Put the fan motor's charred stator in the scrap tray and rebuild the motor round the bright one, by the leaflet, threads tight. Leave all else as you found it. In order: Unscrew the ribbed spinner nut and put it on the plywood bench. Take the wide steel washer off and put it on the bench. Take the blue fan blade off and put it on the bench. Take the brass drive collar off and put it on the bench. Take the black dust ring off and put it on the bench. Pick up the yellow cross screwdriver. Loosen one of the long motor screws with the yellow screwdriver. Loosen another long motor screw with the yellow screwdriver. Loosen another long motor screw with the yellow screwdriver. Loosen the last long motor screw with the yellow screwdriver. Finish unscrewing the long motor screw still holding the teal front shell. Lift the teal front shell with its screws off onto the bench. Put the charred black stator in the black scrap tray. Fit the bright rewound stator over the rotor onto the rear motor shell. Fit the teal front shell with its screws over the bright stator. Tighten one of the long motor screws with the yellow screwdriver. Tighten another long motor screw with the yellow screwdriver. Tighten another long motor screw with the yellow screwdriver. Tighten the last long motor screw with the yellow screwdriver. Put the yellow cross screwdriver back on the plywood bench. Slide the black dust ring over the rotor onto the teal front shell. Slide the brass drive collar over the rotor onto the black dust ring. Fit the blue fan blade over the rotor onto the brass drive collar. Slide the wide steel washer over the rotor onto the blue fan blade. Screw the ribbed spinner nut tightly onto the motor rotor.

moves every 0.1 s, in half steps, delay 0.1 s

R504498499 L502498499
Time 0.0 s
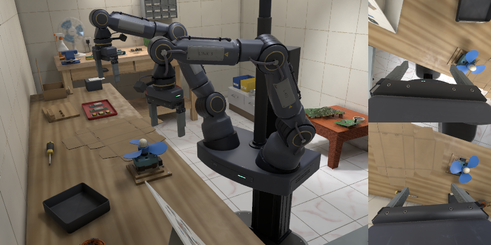C522 R419575554500600500569500428110e486539588 L482591459500600500431500572110e558542477

R504492499 L502494501
R502480499e498482499 L504480501e500482500
R502464501e500464500 L504464501e500464500
R504452501e498456499 L504452499e498456501
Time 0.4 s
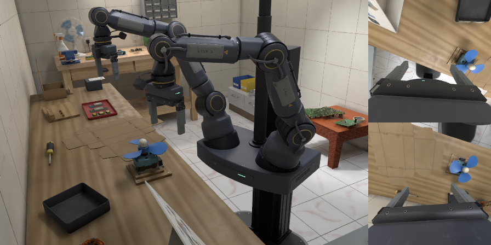C522 R419570554501600500569500428110e486535588 L482587459500600500431500572110e558538477

R504446501e495460497 L502446499e496460499
R502450499e497458497 L502450499e498458499
R502456499e499458498 L502458501e499458498
R504460499e500458500 L504460501e500458500
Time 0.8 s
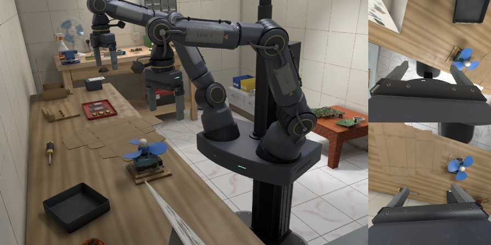C522 R419560554501600500569500428110e486526587 L482576459500600500431500572110e558529477

R504470501e503460503 L504470499e500460500
R502486501 Le499478498
hold
hold
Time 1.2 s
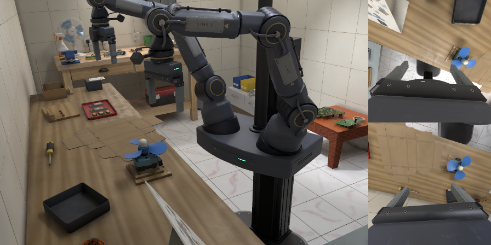C522 R419557554501600500569500428110e486520588 L482573459500600500431500572110e558523477

hold
hold
B500500498
B502499489
B506499474
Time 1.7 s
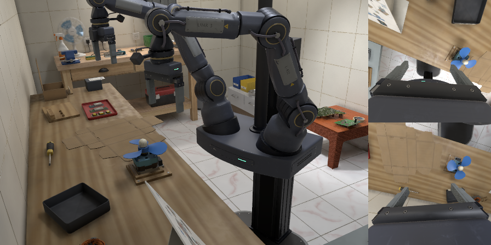C522 R419556555501600500569500428110e486520589 L482573460500600500431500573110e557524477

B510498457
B513497444
B514496436
B514496434
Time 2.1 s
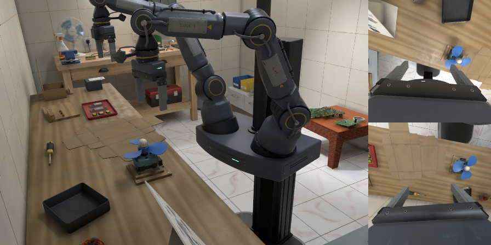C522 R417556573501600500558500419110e489520598 L466573470500600500442500581110e541524477

B513496439
B512497447
B509498462
B505499478
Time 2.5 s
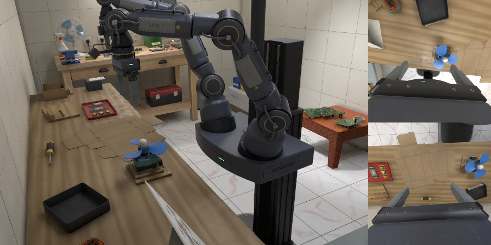C522 R418557594501600500545500411110e492520606 L450573485500600500455500589110e528524480

hold
hold
hold
hold
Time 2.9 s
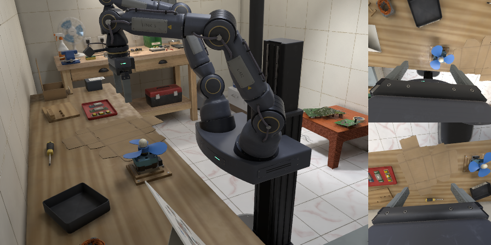C522 R419556599501600500542500409110e493520609 L447573489500600500459500591110e524524480

hold
hold
hold
R507506488500508500460 L507510496498508507460
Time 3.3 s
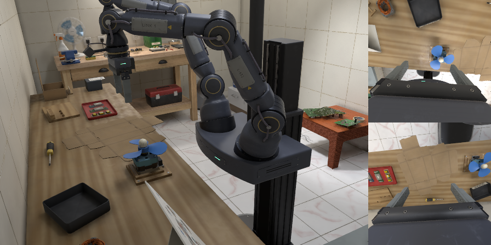C522 R419556599501600500542500409110e493520609 L447573489500600500459500591110e524524480

R514516474500518500460 L511524493495518514460
R523530453500534500460 L519546487494534524460
R531544434500548500500 L525566483493548535500
R535554421500558500460 L530580482493558545460
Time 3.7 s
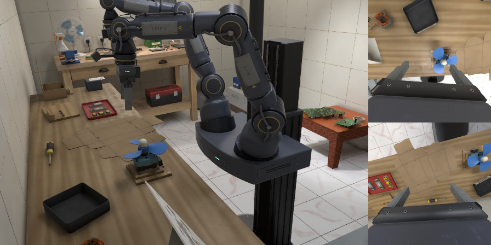C522 R422563590501600500519500402093e497519608 L450583486483598497481500598093e537519475

R537556418501560502460 L533582485498560548460
R535556421499560502465 L532582490503560545460
R532550426498556501500 L531576494507556542460
R527542437498548501500 L528562497510548537466
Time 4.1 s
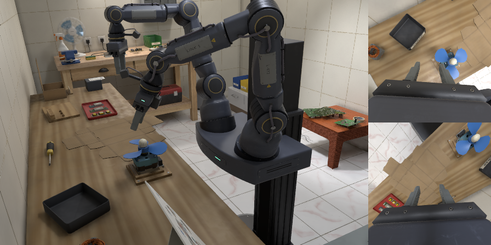C522 R429575573500600500476500403044e500518608 L456600484453588513525499597036e554517466

R524536448500540500500 L524550496512540530500
R520528458500532500500 L520542497510532524500
R518528458498530501500 L520542497510532522500
R520530458498532501500 L522542496512534522500
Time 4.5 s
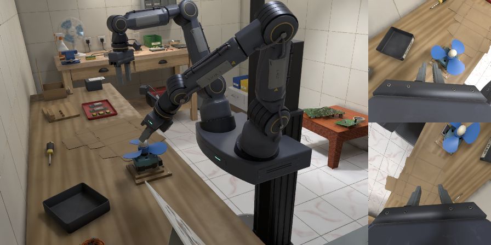C522 R434583563500600500451500413044e499518606 L460611484443576533550499587016e557521456

R521532455500534500500 L524544496514536521500e498554414
R521532453500534500500 L526544495516536521500e499566407
R522534451498538501500 L525546500518538522500e499586399
R528544439498548501500 L523552509525544525500e490616389
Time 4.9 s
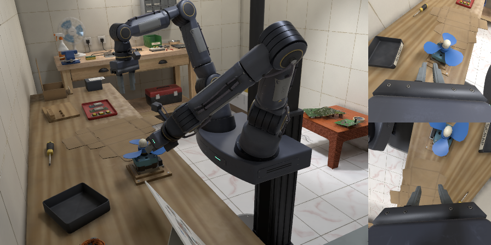C522 R438590552500600500430500429044e496518603 L465621483445561556571499570016e557536436

R532554426500556500500 L519556518529548525500e476634399
R535560419500562500500 L508548523526540520500
R537560418498564501500 L500532525518528512500
R535558421498564501500 L500514516507514504500
